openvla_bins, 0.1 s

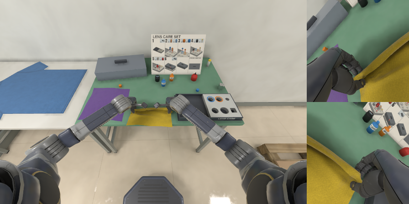R 98 50 767, 0 62 79, -6 -78 62, 15, tips 15 31 124, 21 63 125, 4 59 124, -13 63 122, -28 63 109. L -126 49 766, 0 62 79, -5 78 -62, 16, tips 15 -32 125, 20 -64 125, 4 -63 125, -13 -61 122, -28 -64 109. Base. Head 0 52. Camera 1498, 0 -62 -79

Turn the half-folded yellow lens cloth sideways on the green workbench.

128 127 128 128 128 128 65 129 126 128 128 131 128 128 130 128 128 130 128 127 131 128 128 127 129 128 128 128 63 128 131 128 129 126 128 128 125 128 128 126 128 128 125 128 128 128 128 128 128
